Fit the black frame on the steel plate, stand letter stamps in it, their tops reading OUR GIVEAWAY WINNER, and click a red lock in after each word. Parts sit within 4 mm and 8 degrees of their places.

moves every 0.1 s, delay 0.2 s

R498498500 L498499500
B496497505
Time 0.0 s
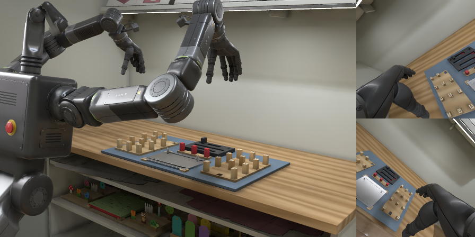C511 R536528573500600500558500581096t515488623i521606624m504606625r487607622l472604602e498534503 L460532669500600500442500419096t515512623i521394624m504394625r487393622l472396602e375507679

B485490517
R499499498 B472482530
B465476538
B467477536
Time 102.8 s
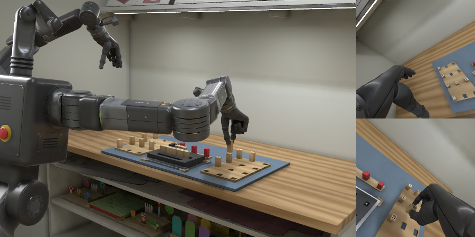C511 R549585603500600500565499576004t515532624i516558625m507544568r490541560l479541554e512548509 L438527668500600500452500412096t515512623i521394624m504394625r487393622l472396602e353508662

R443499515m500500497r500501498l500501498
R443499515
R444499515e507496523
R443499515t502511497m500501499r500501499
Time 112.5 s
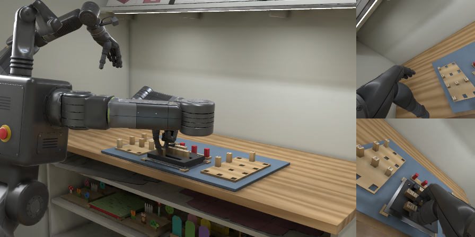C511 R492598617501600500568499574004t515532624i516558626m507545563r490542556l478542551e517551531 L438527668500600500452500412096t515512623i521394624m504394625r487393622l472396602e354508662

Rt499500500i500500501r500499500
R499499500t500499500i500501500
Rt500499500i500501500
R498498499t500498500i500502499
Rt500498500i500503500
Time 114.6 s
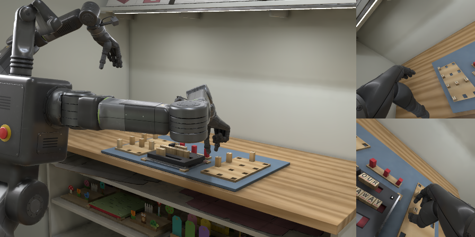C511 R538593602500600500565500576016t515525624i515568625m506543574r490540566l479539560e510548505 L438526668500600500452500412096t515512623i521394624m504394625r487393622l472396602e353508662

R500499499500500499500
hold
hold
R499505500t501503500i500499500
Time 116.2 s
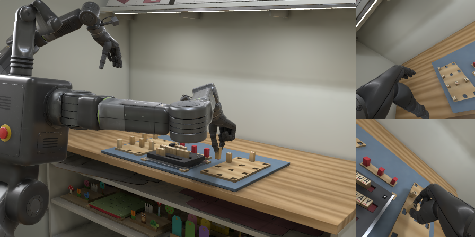C511 R540589601500600500565500576003t515534624i515561625m506544572r491540564l479539558e510548505 L438527668500600500452500412096t515512623i521394624m504394625r487393622l472396602e353508662

R450495514m500500497l500500498
R448499514500501500500m500500497r499500497l500500498
R448499514m500500497l500500498e508498521
R449499513m500500497r500501497l500501498e508496526
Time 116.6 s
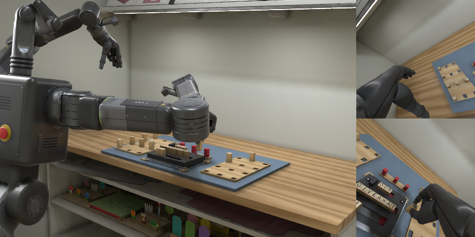C511 R522585606500600500565500576003t515535624i516561625m506544569r491540561l479539555e511548508 L438527668500600500452500412096t515512623i521394624m504394625r487393622l472396602e353508662

R452499513e508495529
R458499511m500500497r500501498l500501498
R468498509
R481499504
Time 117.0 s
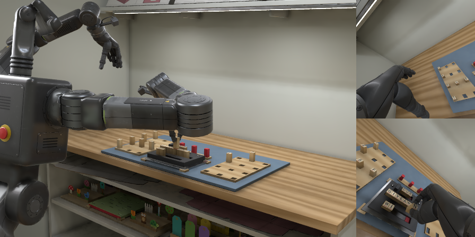C511 R502585612501600500566500575003t515535624i516561625m506544565r490541558l479540553e515547518 L438527668500600500452500412096t515512623i521394624m504394625r487393622l472396602e353508662

Rt502511496m500501499r499501499l500501499
hold
hold
hold
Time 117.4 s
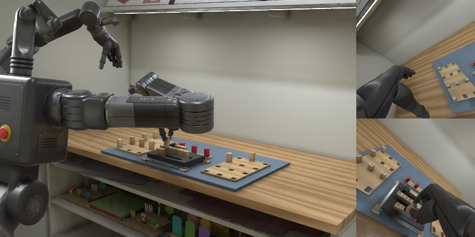C511 R496585614500600500566500576003t515535624i516561625m506545563r490542556l478541551e516546525 L438527668500600500452500412096t515512623i521394624m504394625r487393622l472396602e354508662

R498507499503503498500
R498515498505505497500
R497519498
R497518500
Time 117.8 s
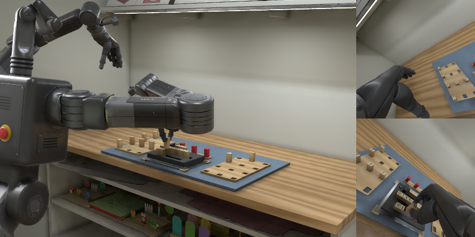C511 R496587614502600502567497574003t516535624i516561625m506545563r490542556l478542551e516547525 L438527668500600500452500412096t515512623i521394624m504394625r487393622l472396602e354508662

R497516501500500499500
R497515501
R497511500
R498507500
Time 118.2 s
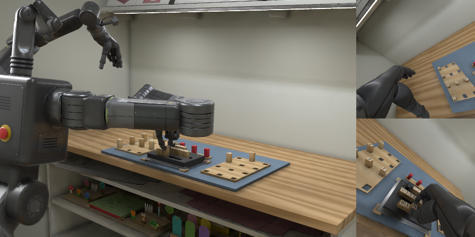C511 R495595614504600504569495572003t516535624i516561625m506545563r490542556l478542551e516549525 L438527668500600500452500412096t515512623i521394624m504394625r487393622l472396602e354508662

R499503500
R499501500
hold
hold
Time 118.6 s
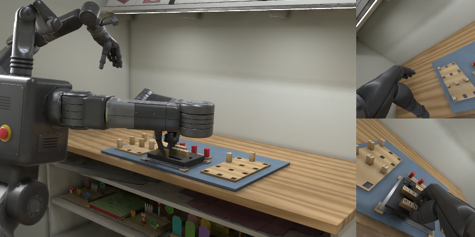C511 R495598614504600504569494572003t516535624i516561625m506545563r490542556l478542551e516550525 L438526668500600500452500412096t515512623i521394624m504394625r487393622l472396602e354508662

R499499500t501505499i501495499
Rt501500500i500499500
Rt500499500i500501500
Rt500499500i500502500
R499498499t500498500i500502500
R498497499t500498500i500503500
R498492499t500493500i499505500m500499504r500500503l500499503
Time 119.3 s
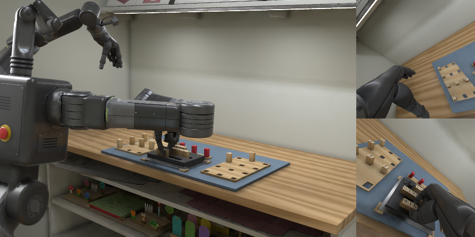C511 R495598614504600504569495572006t515533624i516563626m506545563r490542556l478542551e516550525 L438527668500600500452500412096t515512623i521394624m504394625r487393622l472396602e354508662

R498487500m500499506r500499503
R498483504m500500506r500498507l501498506
R497483511m500498504l501499503
R495488526499499501500m500499504r500500504l500500503
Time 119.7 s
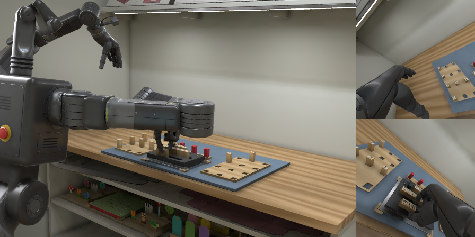C511 R495595614504600504569494572013t515527624i515568626m506544566r490541558l478541553e516550525 L438527668500600500452500412096t515512623i521394624m504394625r487393622l472396602e354508662

R493494540m500499503r500500502l500500502e503496544
R491498549m500501503r500500502
R490499553500499500500r500500502
R490500553l501500501
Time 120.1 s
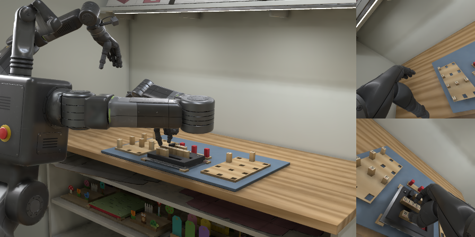C511 R493591623502600503568496573015t515526624i515569626m507542572r490540564l478540557e517549536 L438526668500600500452500412096t515512623i521394624m504394625r487393622l472396602e353508662

R490500553500499500500
R490500553500499500500m500500501e487498550
R490500554500499500500l500499501
R490499554500499500500
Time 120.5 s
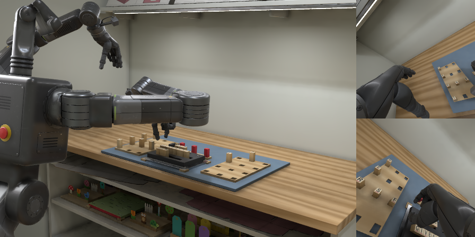C511 R490591645502600502567497574015t515526624i515569626m507543573r490540566l479540559e515549559 L438527668500600500452500412096t515512623i521394624m504394625r487393622l472396602e354508662

R490500554500499500500
R490500553500499500500
R491500553500499500500e472499542
R491500554e468498542
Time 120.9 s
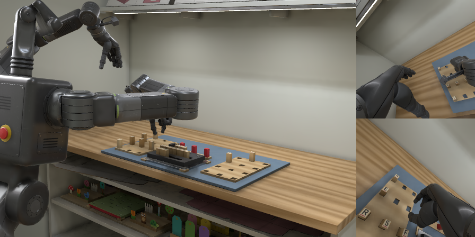C511 R486592667501600501566499575015t515526624i515569626m507543574r490540566l478539560e507548578 L438527668500600500452500412096t515512623i521394624m504394625r487393622l472396602e354508662

R491501552501499500500e465499540
R493505541500499500500
R495507528
R498506513
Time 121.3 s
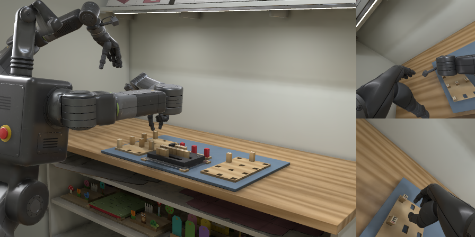C511 R483593689500600500565500576015t515526624i515569626m507543574r490540566l478539560e495548596 L438527668500600500452500412096t515512623i521394624m504394625r487393622l472396602e354508662

R500502504
R501500499501500500500
hold
hold
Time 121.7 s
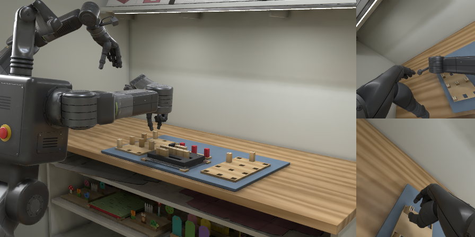C511 R482595697500600499565500576015t515526624i515569626m507543574r490540566l478539560e488549602 L437527669500600500452500412096t515512623i521394624m504394625r487393622l472396602e354508662

hold
hold
R501498499
hold
hold
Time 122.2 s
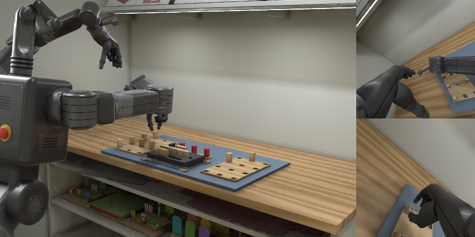C511 R482595697500600500565500576015t515526624i515569626m507543574r490540566l478539560e488549601 L438527668500600500452500412096t515512623i521394624m504394625r487393622l472396602e353508662

hold
R500506499t500502500i500496500
R500512499t500505500i500494500
R500512499i500494500
R499506499t500504500i501493500
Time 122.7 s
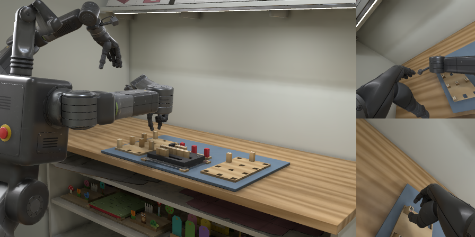C511 R482596697500600500565500576014t515526624i515568626m507543574r490540566l478539560e488549601 L438526668500600500452500412096t515512623i521394624m504394625r487393622l472396602e353508662

R499502499t500504500i501493500
R499498499i501493500
R500492499t500501500i500496499
R499484499t500506498i501493497m500500499r500500499l501501499
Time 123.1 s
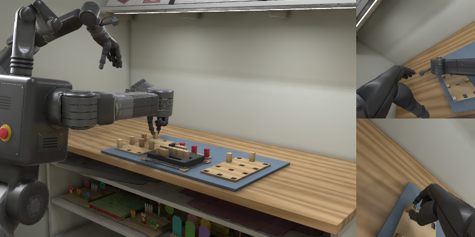C511 R482600697500600500565500576005t515531624i516560626m507543574r490540566l478539560e488552601 L438527668500600500452500412096t515512623i521394624m504394625r487393622l472396602e353508662

R500473498t501511497i502490496m500500497r500500497l501500497
R500467493t501513496i502490496l501500497
R504470477t501513496i501489496m500500497r500500497l501500497e517485484
R508479459m500500497r500500497l501500497e530489470
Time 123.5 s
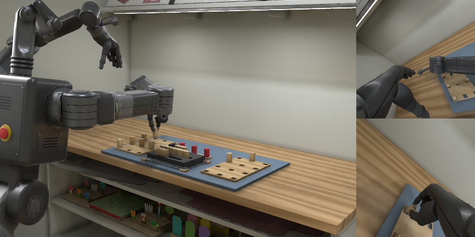C511 R482594697500600500565500576004t515531624i516557626m507543573r490540565l479539558e489549601 L438527668500600500452500412096t515512623i521394624m504394625r487393622l472396602e353508662

R511489447t502511497m500500497e536495461
R511495443i502488496m500500497r500500497l500500498
R511499443
R511499443m500500497r500501497l500501498
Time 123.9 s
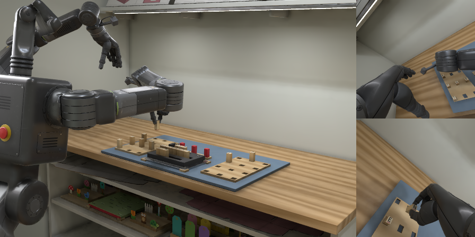C511 R485585683500600500565499576004t515532624i516558625m507543569r490540561l479539555e499544590 L437527668500600500452500412096t515512623i521394624m504394625r487393622l472396602e353508662

R510500443
R510499443t501512496m500500497r500501498l500501498e520500451
R511500442e517499448
R511500443
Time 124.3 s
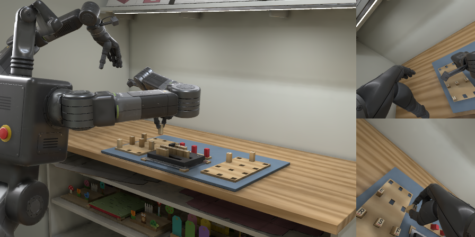C511 R489585660501600501565499576004t516532624i516558625m507544566r490540558l479540553e511546571 L438526668500600500452500412096t515512623i521394624m504394625r487393622l472396602e354508662

R510500443m500501498r500501499l500501499
R510499444499501500500
R510500445
R509500448t500511497r499502499
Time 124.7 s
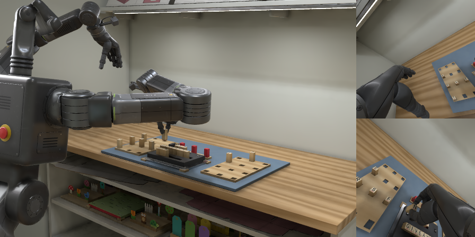C511 R494585637500600501565499576003t516533624i516558625m507544564r490541557l478541551e517546549 L438527668500600500452500412096t515512623i521394624m504394625r487393622l472396602e353508662

R508499454
R506499465
R503499481
R500499493
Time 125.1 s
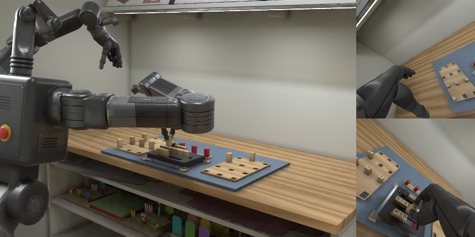C511 R498585616501600500566499575003t515533624i516557625m507545563r490543556l478542551e516547526 L438527668500600500452500412096t515512623i521394624m504394625r487393622l472396602e353508662

hold
hold
hold
hold
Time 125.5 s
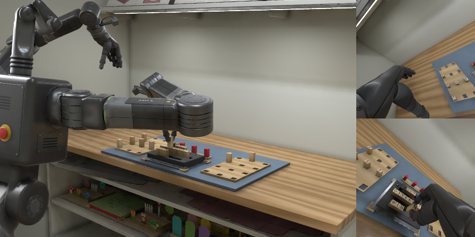C511 R499585611500600500565500576004t515532624i516557625m507545563r489543556l478542551e515547520 L438527668500600500452500412096t515512623i521394624m504394625r487393622l472396602e353508662

hold
R498499500
hold
Rt503512497
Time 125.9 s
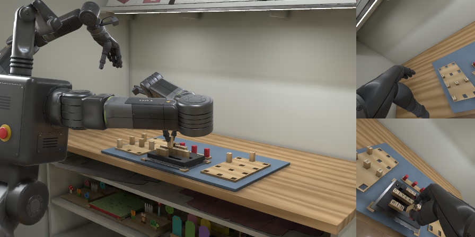C511 R499585611500600500566500576004t515532624i516558625m507545563r489543556l478542551e515547520 L438527668500600500452500412096t515512623i521394624m504394625r487393622l472396602e353508662

hold
hold
R498507499501502500500
R498515500502504500500
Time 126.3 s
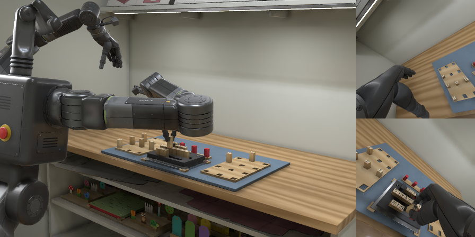C511 R499585611500600500566500576004t516532624i516558625m507545563r489543556l478542551e515547521 L438527668500600500452500412096t515512623i521394624m504394625r487393622l472396602e353508662

R497519500
R497517501
R497516501
R497515501500501500500
